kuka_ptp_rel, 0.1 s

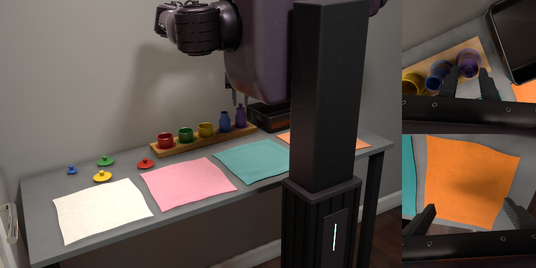R joints 20 107 -44 140 -61 -5 117, 260 -343 154, 0 5 -100, 22 -97 -5, 110. L joints 88 -7 -105 73 -68 -7 141, 477 -134 127, 18 -10 -98, -50 -87 0, 32. Torso joints 794. Base. Camera -757 625 646, 83 -39 -41, -45 -89 -7

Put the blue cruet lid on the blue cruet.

L: PTP_REL {A1 0.78, A2 1.65, A3 1.05, A4 3.25, A5 -1.22, A6 -0.38, A7 1.43}
